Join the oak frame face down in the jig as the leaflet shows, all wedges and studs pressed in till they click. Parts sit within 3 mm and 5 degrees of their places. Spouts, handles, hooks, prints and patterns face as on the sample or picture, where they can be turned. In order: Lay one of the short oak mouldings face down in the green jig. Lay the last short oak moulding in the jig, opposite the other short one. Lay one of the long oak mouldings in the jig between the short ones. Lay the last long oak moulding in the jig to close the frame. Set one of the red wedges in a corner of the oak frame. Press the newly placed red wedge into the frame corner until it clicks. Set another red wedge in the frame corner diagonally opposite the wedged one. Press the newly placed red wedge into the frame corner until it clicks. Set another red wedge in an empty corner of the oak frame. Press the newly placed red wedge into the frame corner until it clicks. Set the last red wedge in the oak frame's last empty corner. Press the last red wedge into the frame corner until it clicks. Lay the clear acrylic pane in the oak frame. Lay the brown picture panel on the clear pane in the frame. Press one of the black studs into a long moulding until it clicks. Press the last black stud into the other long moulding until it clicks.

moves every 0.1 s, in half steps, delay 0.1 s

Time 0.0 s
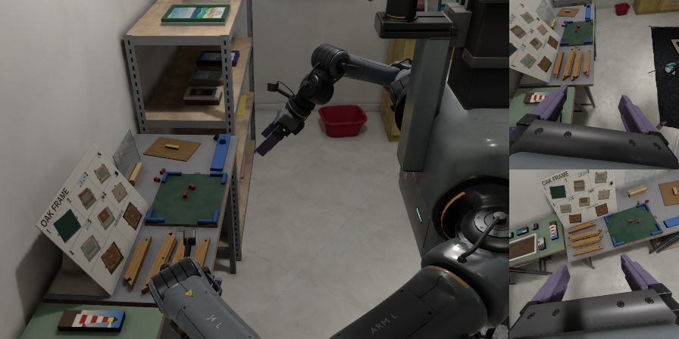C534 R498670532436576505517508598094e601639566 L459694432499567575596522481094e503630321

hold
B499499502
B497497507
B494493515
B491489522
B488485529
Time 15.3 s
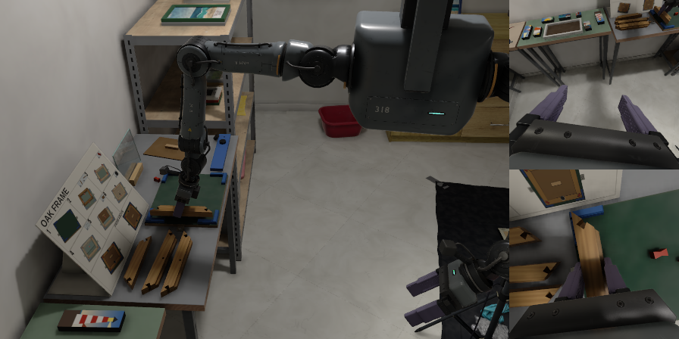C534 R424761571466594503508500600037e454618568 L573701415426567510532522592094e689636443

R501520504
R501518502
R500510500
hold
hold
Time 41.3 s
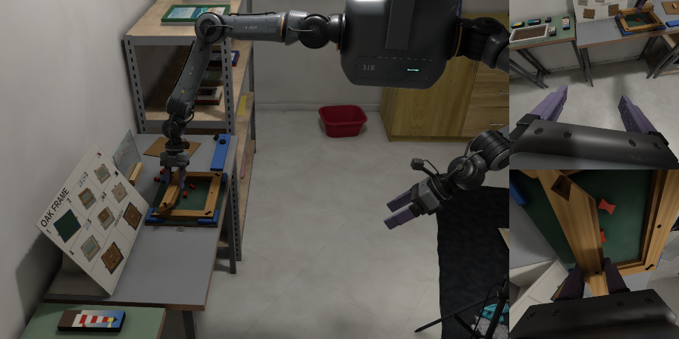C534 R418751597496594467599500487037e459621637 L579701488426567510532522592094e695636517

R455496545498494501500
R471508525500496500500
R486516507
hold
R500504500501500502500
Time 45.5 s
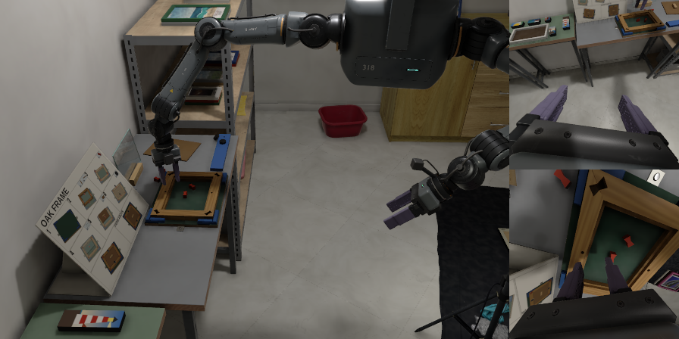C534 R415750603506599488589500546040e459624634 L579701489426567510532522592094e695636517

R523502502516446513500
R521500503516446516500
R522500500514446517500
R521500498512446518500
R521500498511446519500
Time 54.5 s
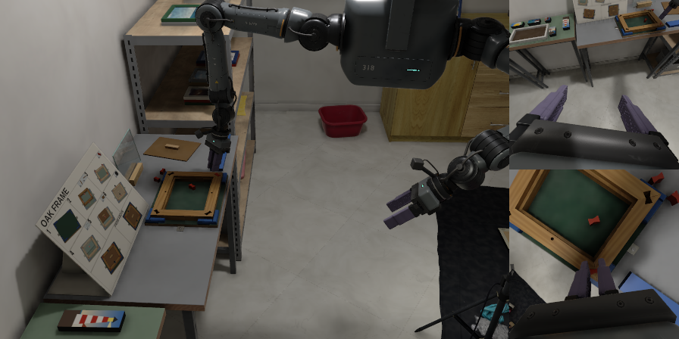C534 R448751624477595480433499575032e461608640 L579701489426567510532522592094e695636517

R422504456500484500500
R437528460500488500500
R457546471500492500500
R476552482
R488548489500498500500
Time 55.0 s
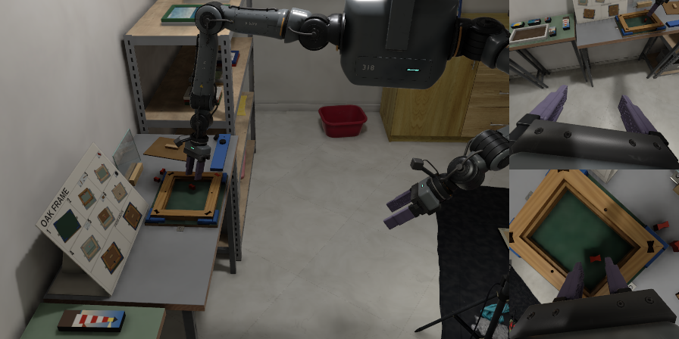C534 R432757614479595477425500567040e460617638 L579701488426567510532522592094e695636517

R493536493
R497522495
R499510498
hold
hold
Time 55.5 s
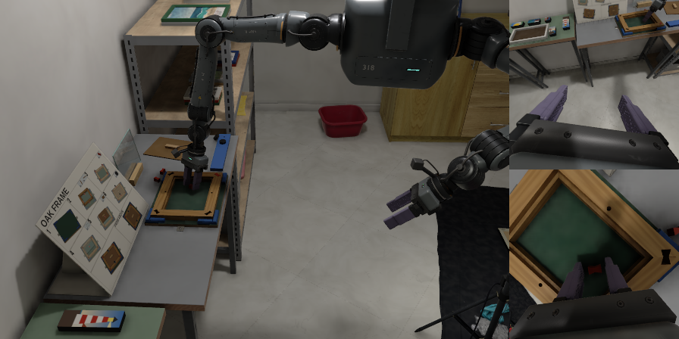C534 R431763613480595477425500566040e459623637 L579701489426567510532522592094e695636517

hold
hold
R500500500500500500460
hold
hold
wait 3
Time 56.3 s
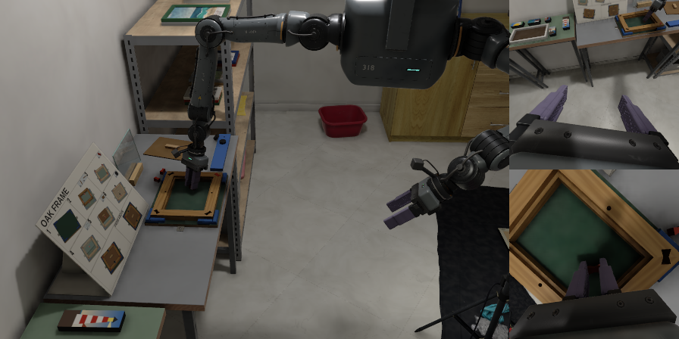C534 R431763613480595477425500566022e459623637 L579701489426567510532522592094e695636517

R500488500
R500466500
R489448488500502500500
R475438464500504500500
R459448436500506500500
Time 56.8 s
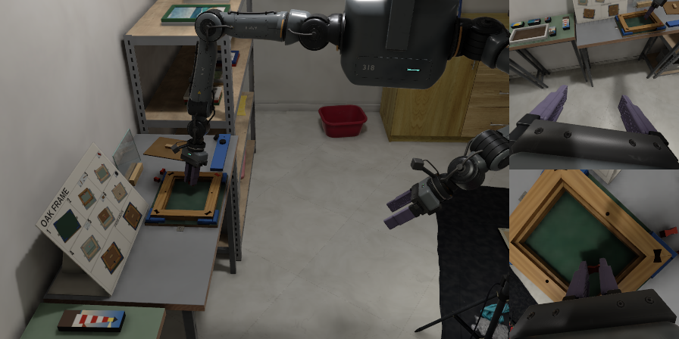C534 R429755611479595477426500567022e460614639 L579701489426567510532522592094e695636517

R444472410500508500500
R435492397500512500500
R434496395500512500500
R441496405500510500500
R450498423500508500500
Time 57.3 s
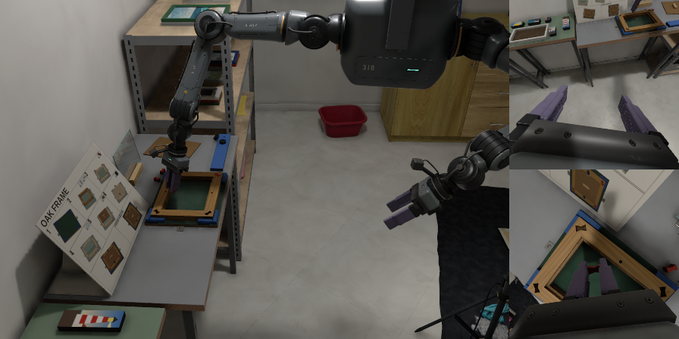C534 R413749585477595479432500573022e459624634 L579701488426567510532522592094e695636517

R465506444501506502500
R479516468
R489516488
R495508496
hold
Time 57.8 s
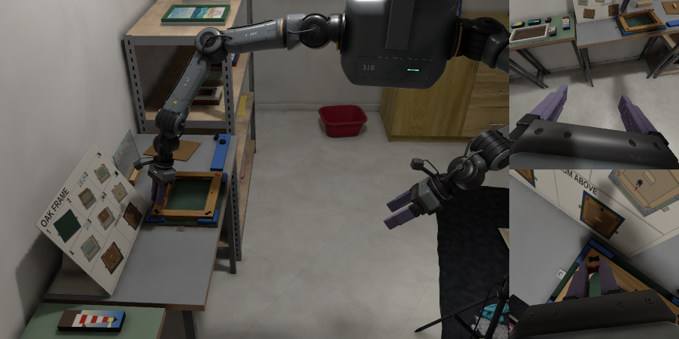C534 R406752575476595480435500576022e459633629 L579701488426567510532522592094e695636517

hold
hold
hold
R493514493500502500500
R487528485500504500500
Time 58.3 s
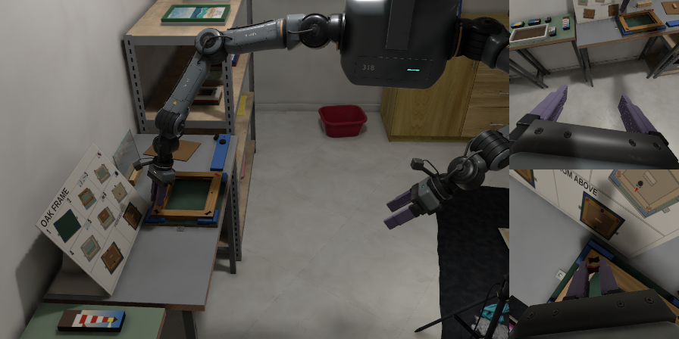C534 R406752575476595480435500576022e459633629 L579701489426567510532522592094e695636517

R493528486
R496522493
R494518499
R499514498
R500508500
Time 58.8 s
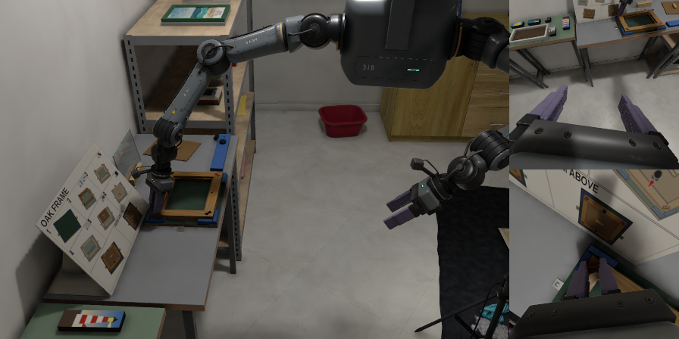C534 R404759572476595481436499577022e460641624 L579701489426567510532522592094e695636517

hold
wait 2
R500500500500500500510
R500500500500500500509
hold
hold
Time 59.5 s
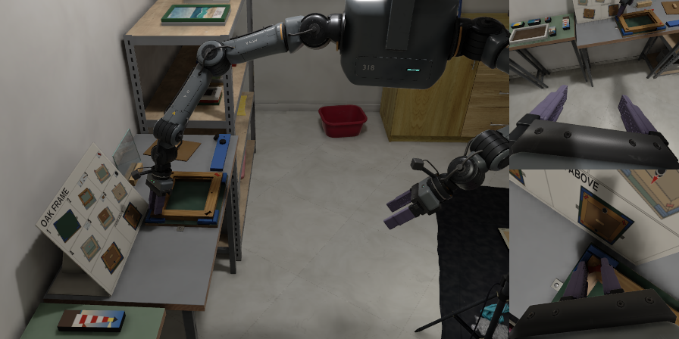C534 R404759572476595480436500577031e460642624 L579701489426567510532522592094e695636517

R498494497
R493484493
R490482492500500500469
R494490494
hold
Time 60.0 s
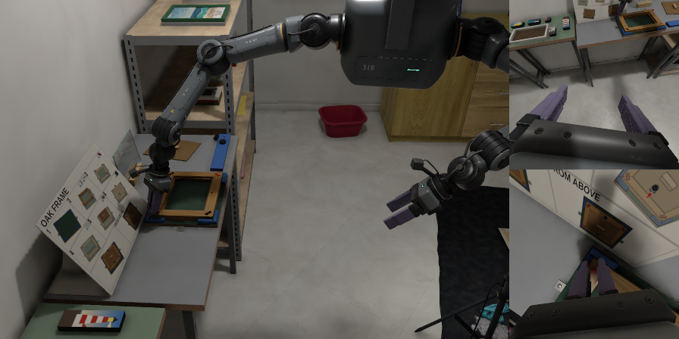C534 R403756571476595480436500577010e460641624 L579701488426567510532522592094e695636517

hold
R498506501
R498514501
R503520501
R503522501
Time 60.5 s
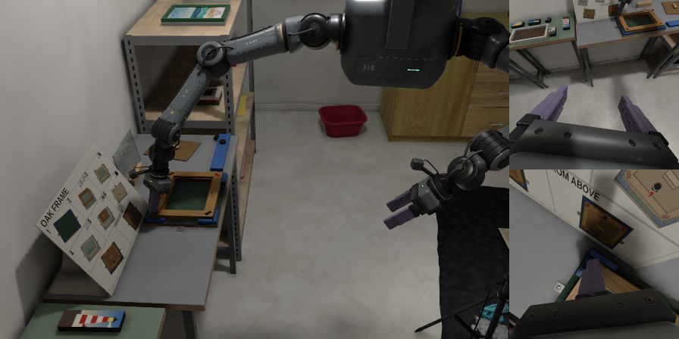C534 R403759571476595480436500577000e461643623 L579701489426567510532522592094e695636517

R503520501
R507528503e504514488
R509532503
hold
hold
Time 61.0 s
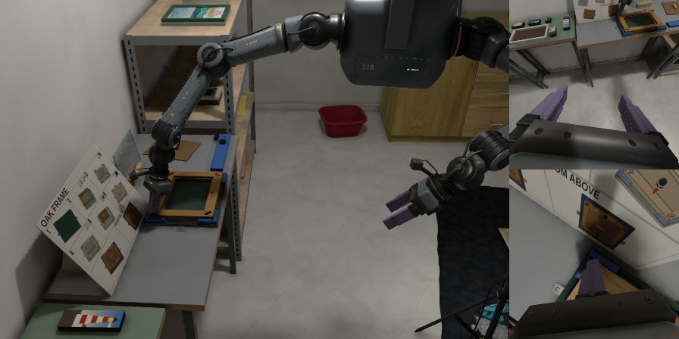C534 R402759571476595480436500577000e461643622 L579701488426566510532522592094e695636517

hold
R507512503
R507492503
R504466502
R494442506498504501532
R490448536500524500500
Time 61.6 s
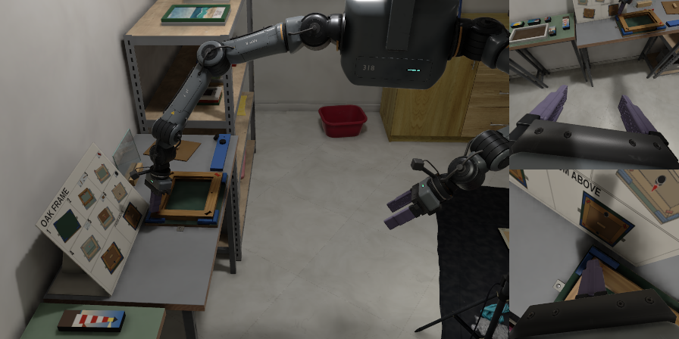C534 R403755571476595480436500577000e459637625 L579701489426567510532522592094e695636517

R493470572502546496500
R494488591501556494500
R490496593501560494500
R490500593501560494500
R492502595501560494500
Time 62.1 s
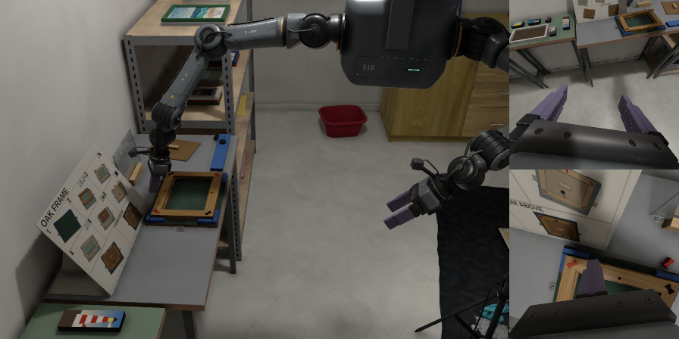C534 R401749589473596492472500596000e459629631 L579701489426567510532522592094e695636517

R493502597501560494500
R492500595501560494500
R495500593499560496500
R495500590499560496500
R494502581499552496500
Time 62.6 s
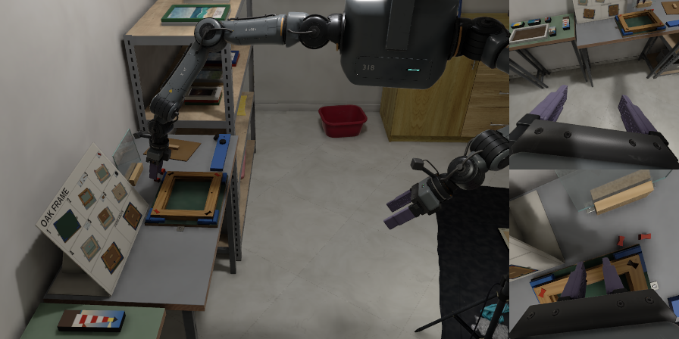C534 R399749618478597508534500594032e459624635 L579701489426567510532522592094e695636517

R495506564499540498500
R496516541499524498500
R498522518499512498500
R499514506
hold
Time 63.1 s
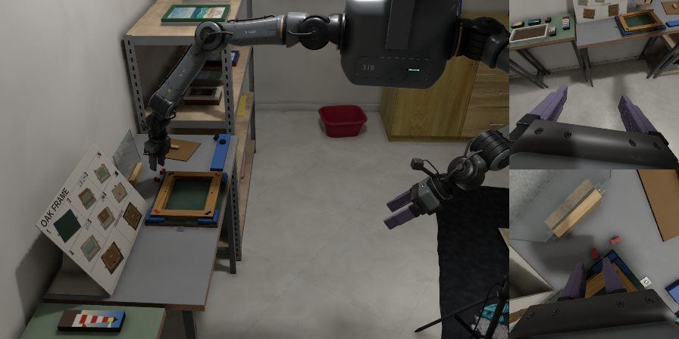C534 R397752630483598512558500582032e459627634 L579701489426567510532522592094e695636517

hold
R500500500
hold
hold
R498500501500500500488
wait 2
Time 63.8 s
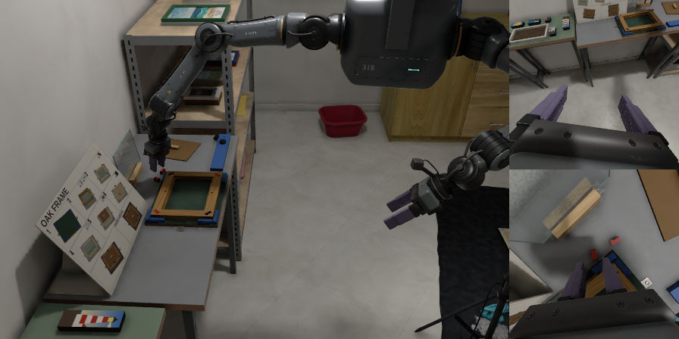C534 R397752630483598512558500582032e459628634 L579701489426567510532522592094e695636517

hold
hold
hold
R500504500
R497522502
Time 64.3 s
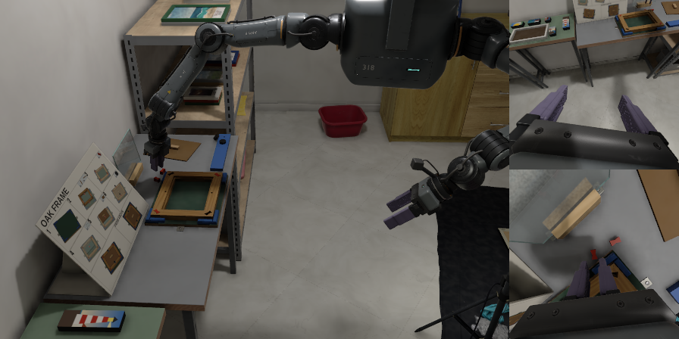C534 R397752630483598512558500582020e459628634 L579701489426567510532522592094e695636517

R492544506
R490556507
R490556507
R493542504
R497528502
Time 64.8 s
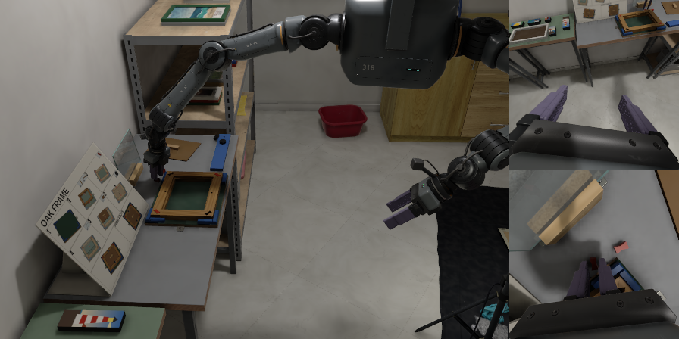C534 R395765632484598512558500582020e461642631 L579701489426567510532522592094e695636517

R496512501501500502500
hold
hold
hold
hold
R497488502
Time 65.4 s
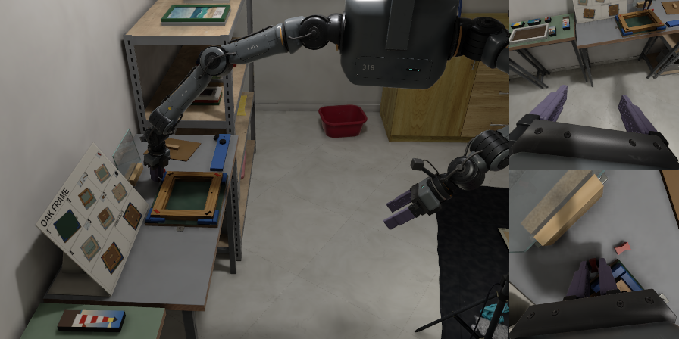C534 R395766632484598513558499581021e462646629 L579701488426567510532522592094e695636517

R496470501
R497466499498500504500
R502480496498500504500
R502514499
R497540502
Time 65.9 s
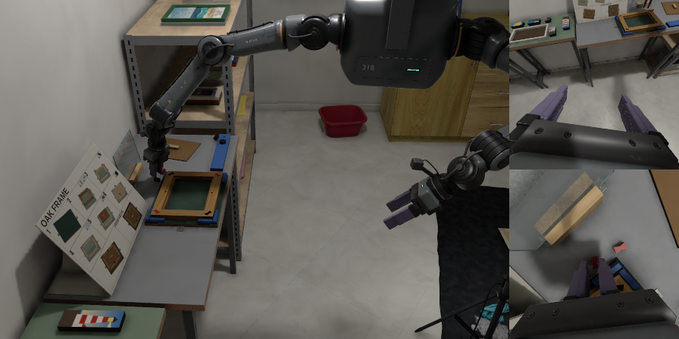C534 R394761632482598512558501582020e460638632 L579701489426567510532522592094e695636517

R498542504
R497526502
R496510501
hold
R500500500
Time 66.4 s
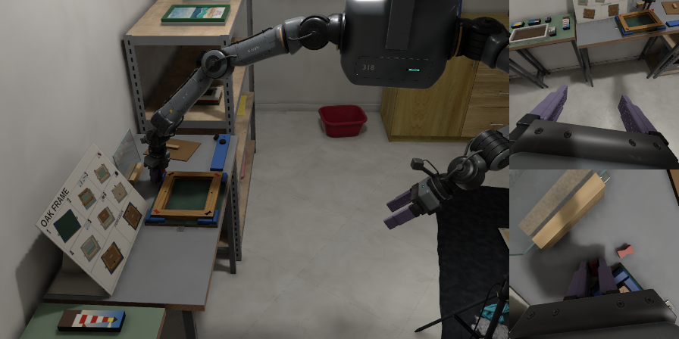C534 R394768632482598511558501582020e463648629 L579701489426567510532522592094e695636517

hold
hold
R500496500502500499500
R500492500502500499480
R500492500
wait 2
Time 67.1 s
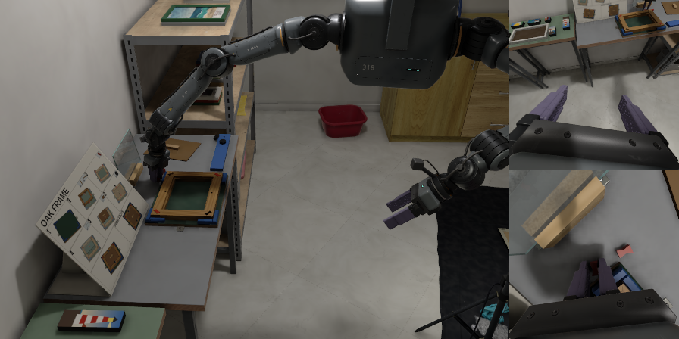C534 R394767633482598512558500582020e463647629 L579701489426567510532522592094e695636517

hold
hold
R500498500
R500480500
R502458496500498500500
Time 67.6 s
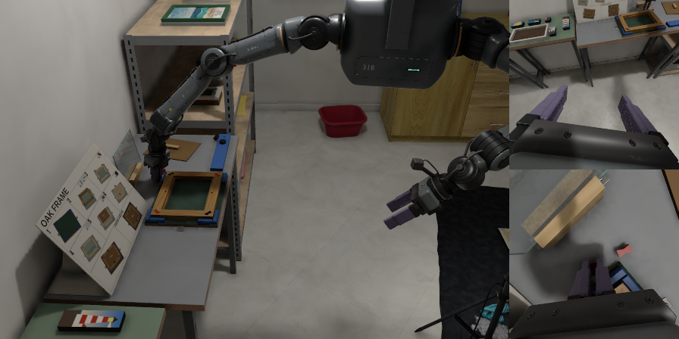C534 R394765632482598512558500582013e462645630 L579701488426567510532522592094e695636517

R515440483499490498500
R533436463501478497500
R558456439502462499500
R578482419500450500500
R588494409499444498500
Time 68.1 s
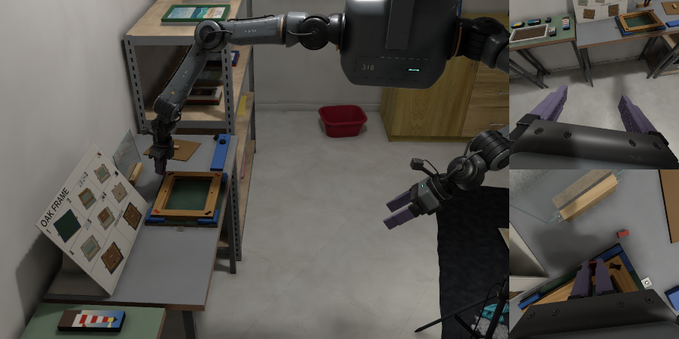C534 R403753622480598509538500592013e459626635 L579701489426566510532522592094e695636517

R586494409499444498500
R583492408499444498500
R586494409500444500500
R587494410500444500500
R587494410500444500500
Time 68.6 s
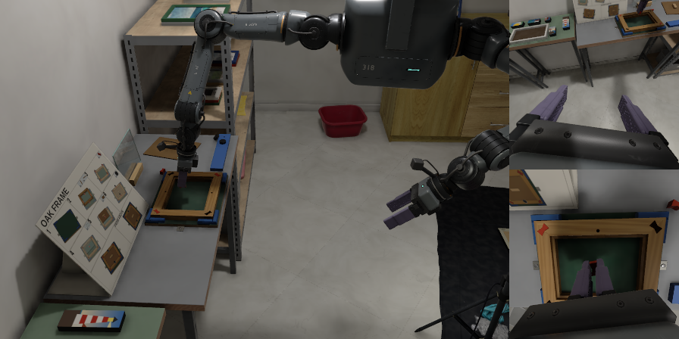C534 R429751595479598496480500598013e459619635 L579701489426567510532522592094e695636517

R584494410499444498500
R582494414501446497500
R571494426500454500500
R555498441500464500500
R533510463500478500500
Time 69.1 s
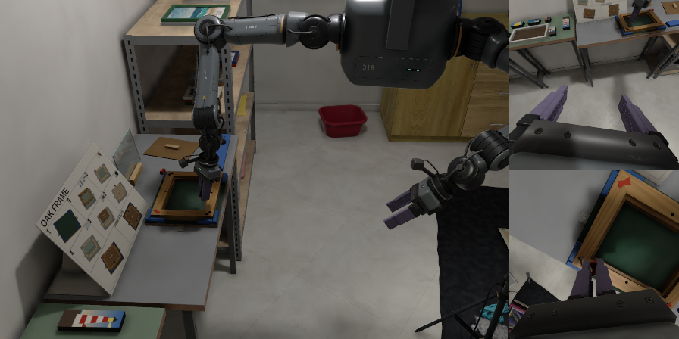C534 R450749573483598487438500579013e459625633 L579701489426567510532522592094e695636517

R514518481500490500500
R504514492
hold
hold
hold
hold
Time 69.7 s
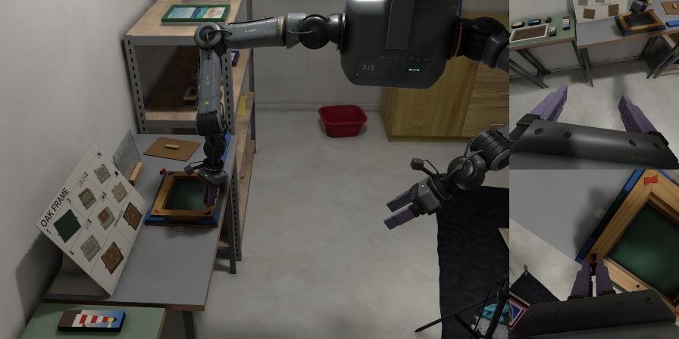C534 R452752571484598486435500576013e459628631 L579701489426567510532522592094e695636517

R494514494
R489530491
R492530491
R498522497
R500518500
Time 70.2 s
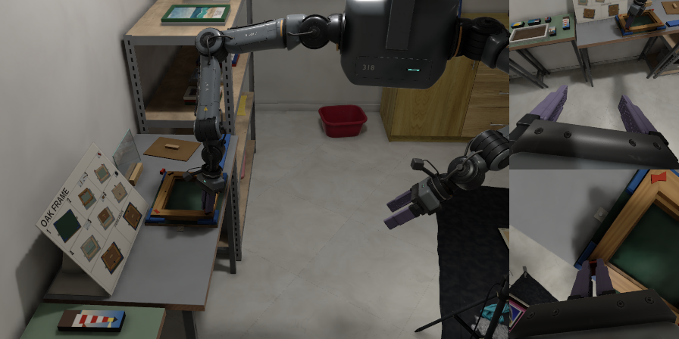C534 R450758569484598486435500576013e459634630 L579701489426567510532522592094e695636517

R500514500e500506493
R498508501e499500491
hold
R500500500
hold
